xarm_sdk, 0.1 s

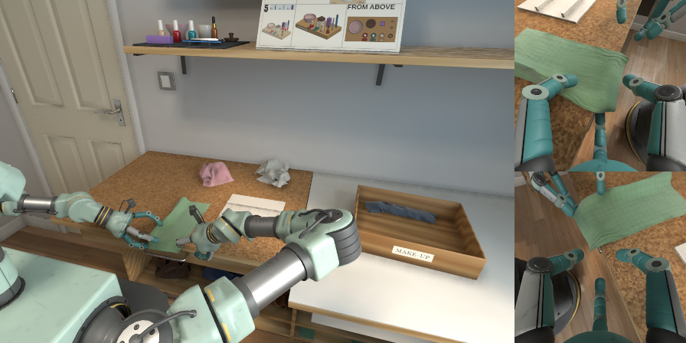R 468 -50 34, 28 69 -67, 68 -64 -37, 55, tips 0 -36 146, 31 18 146, -31 18 146. L 487 103 16, 31 -76 -57, -70 -59 41, 75, tips 0 46 146, 39 -23 146, -39 -23 146. Base. Camera -141 -421 666, 85 22 -47, 25 -97 1
right.set_servo_cartesian([468.0, -50.4, 34.4, -151.0, -40.0, 27.1])
right.set_gripper_position(330)
right.move_thumb(0.0, -35.7, 146.4)
right.move_index(30.6, 17.7, 146.3)
right.move_middle(-31.0, 17.5, 146.2)
left.set_servo_cartesian([487.0, 103.0, 16.1, 144.5, -45.1, -22.9])
left.set_gripper_position(448)
left.move_thumb(0.0, 45.5, 146.4)
left.move_index(39.4, -22.7, 146.2)
left.move_middle(-39.2, -22.8, 146.4)
base.move(0.0, 0.0, 0.0)

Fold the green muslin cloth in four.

right.set_gripper_position(329)
right.move_thumb(0.0, -35.8, 146.4)
right.move_index(30.8, 17.7, 146.2)
right.move_middle(-31.1, 17.5, 146.2)
left.set_servo_cartesian([487.1, 96.8, 15.7, 144.5, -45.2, -22.9])
left.set_gripper_position(449)
left.move_thumb(0.0, 45.4, 146.4)
left.move_index(39.2, -22.2, 146.2)
left.move_middle(-39.1, -22.6, 146.4)
base.move(-0.1, 0.0, 0.0)
